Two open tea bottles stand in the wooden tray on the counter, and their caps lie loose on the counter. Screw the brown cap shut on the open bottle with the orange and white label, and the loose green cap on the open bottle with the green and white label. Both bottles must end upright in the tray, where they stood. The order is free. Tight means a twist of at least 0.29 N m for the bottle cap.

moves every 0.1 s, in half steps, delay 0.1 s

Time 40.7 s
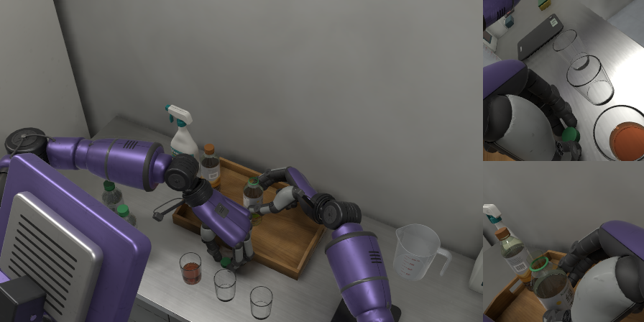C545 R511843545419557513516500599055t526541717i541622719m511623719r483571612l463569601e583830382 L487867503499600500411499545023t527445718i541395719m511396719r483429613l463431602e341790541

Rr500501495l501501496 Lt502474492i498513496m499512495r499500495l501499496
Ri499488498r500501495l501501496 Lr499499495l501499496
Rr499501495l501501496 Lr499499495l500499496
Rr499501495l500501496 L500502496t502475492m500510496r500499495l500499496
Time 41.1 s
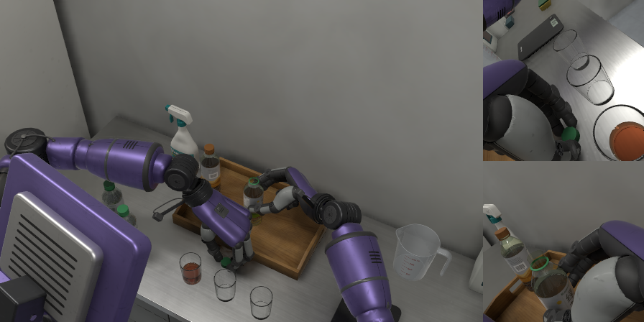C545 R511843545419557513516500599054t526542717i542622719m511622719r483571606l463570596e583830382 L487867503500600500411500545021t526444717i542395719m510397718r483430607l463430596e341790541

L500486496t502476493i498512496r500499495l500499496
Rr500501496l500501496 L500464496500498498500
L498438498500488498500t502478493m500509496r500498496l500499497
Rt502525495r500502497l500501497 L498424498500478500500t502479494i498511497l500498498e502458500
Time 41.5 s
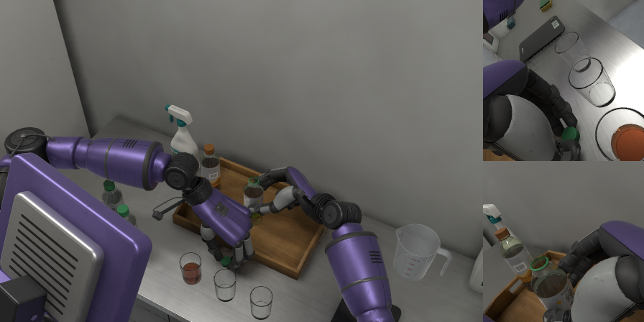C545 R511843545419557513516500599054t526542717i542621719m511622719r483571601l462571592e583830382 L487864503500600500411500545021t526443717i542395719m511397719r483429601l462429592e340789541

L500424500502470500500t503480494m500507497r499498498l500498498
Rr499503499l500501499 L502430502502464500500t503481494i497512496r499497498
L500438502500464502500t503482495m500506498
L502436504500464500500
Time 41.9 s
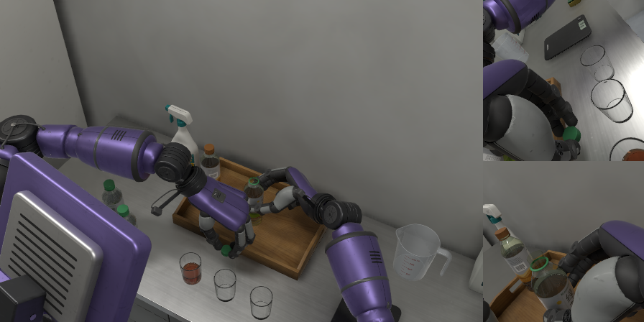C545 R511843545419557513516500599054t526542717i541622719m511622719r483573598l462573589e583829382 L487848503500600500403500524020t526443717i543394720m511398718r482426599l461427589e337777542

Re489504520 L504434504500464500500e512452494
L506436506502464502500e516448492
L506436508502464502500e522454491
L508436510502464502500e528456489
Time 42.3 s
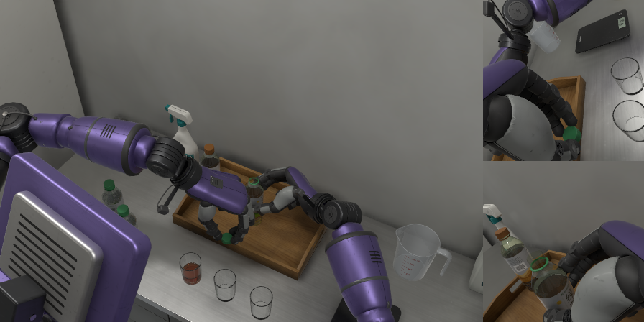C545 R511843545419557513516500599054t526542717i541622719m511622719r482575598l461573589e583829382 L488835505501600500400500495021t526443717i542394720m511398718r482425598l461426589e337764540

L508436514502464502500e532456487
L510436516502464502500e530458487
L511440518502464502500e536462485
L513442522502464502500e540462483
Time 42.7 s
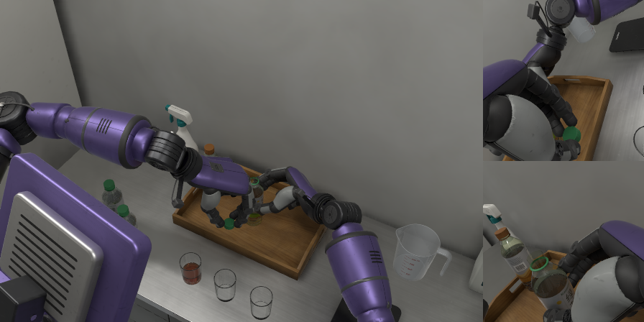C545 R511843545419557513516500599054t526542717i541622719m511622719r482575598l461573589e583830382 L490822509500600499406500467021t526443717i542394720m511398718r482425598l461426589e341753537

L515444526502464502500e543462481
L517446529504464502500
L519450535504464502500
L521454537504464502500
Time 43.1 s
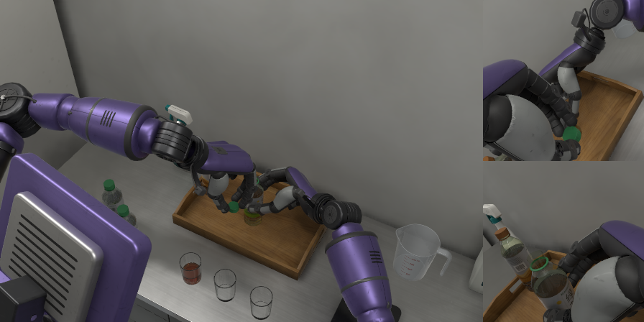C545 R511843545419557513516500599054t526542717i541622719m511622719r482575598l461573589e583830382 L493810515500600499419500442021t526443717i542394720m511398718r482425598l461426589e347742533

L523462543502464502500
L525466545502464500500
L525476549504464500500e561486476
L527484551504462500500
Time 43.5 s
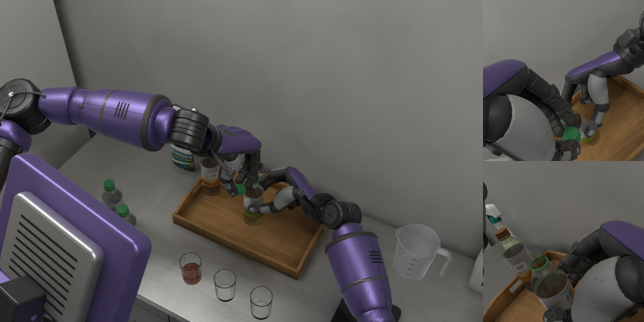C545 R511843545419557513516500599054t526542717i541622719m511622719r482575598l461573589e583830382 L498801524500600499438499422021t526443717i542394720m511398718r482425598l461426589e357735528

L527492553504462500500
L529504553504464500500
L527516551504464500500
L525528547504464500500e577522474
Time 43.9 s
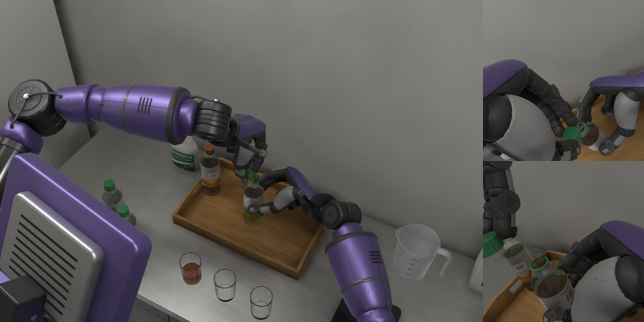C545 R511843545419557513516500599054t526542717i541622719m511622719r482575598l461573589e583829382 L504799536500600499463499407021t526443717i542394720m511398718r482425598l461426589e369732522

L517536532506466500500
L509538518506474500500
L504536506504486498500t503483495i497513496m500505498
L500530502
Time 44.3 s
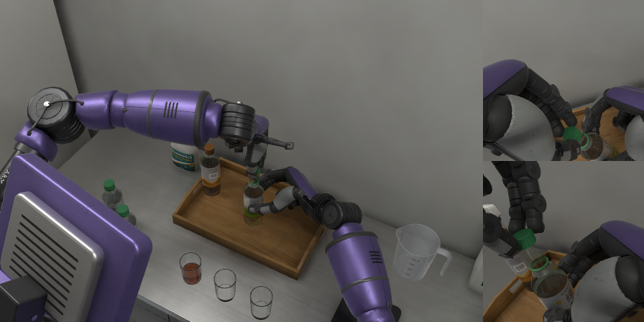C545 R511843545419557513516500599054t526542717i541622719m511622719r482575598l461573589e583830382 L509806544499600499487499401021t526443717i542394720m511398718r482425598l461426589e380735518

L498516498502500500500
hold
hold
hold
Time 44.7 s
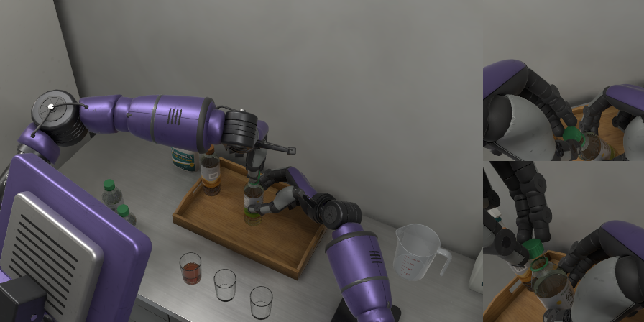C545 R511843545419557513516500599054t526542717i541622719m511622719r482575598l461573589e583830382 L509810545500600500489500401021t527443717i542394720m511398718r482425598l461426589e381737518

hold
L496500498
L494500498
L494504498
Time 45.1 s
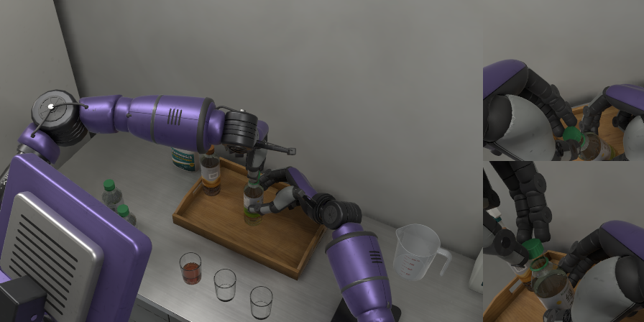C545 R511843545419557513516500599054t526542717i541622719m511622719r482575598l461573589e583830382 L509810545499600500489500401021t527443717i542394720m511398718r482425598l461426589e381737518

L498508498
L500512498
L498512498
L498512496
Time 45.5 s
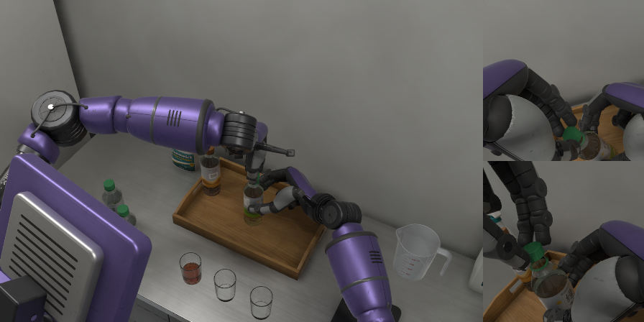C545 R511843545419557513516500599054t526542717i541622719m511622719r482575598l461573589e583830382 L508812545499600500489500401021t527443717i542394720m511398718r482425598l461426589e381738519

L498508498
L498504498
hold
L498502496
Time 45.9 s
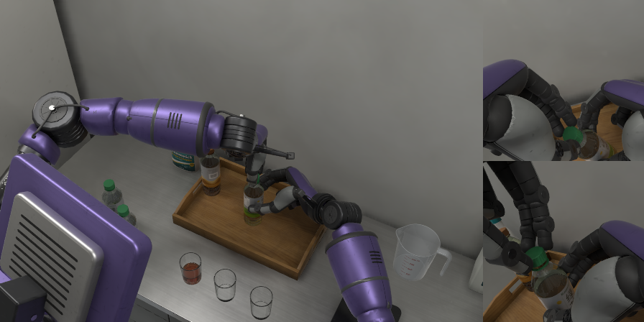C545 R511843545419557513516500599054t526542717i541622719m511622719r482575598l461573589e583830382 L508814545500600500489500401021t527443717i542394720m511398718r482425598l461426589e381739520

hold
L500502498500500500500
hold
L498500496500504500500
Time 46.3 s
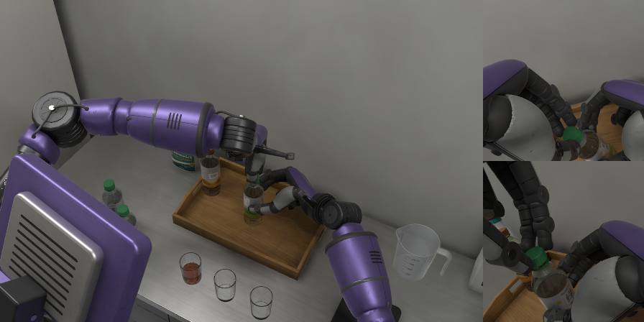C545 R511843545419557513516500599054t526542717i541622719m511622719r482575598l461573589e583830382 L508814545500600500489500401021t527443717i542394720m511398718r482425598l461426589e381739520

L498500496500524500500
L498502498500548500500
L496502500498560500500
L498500500496560498500
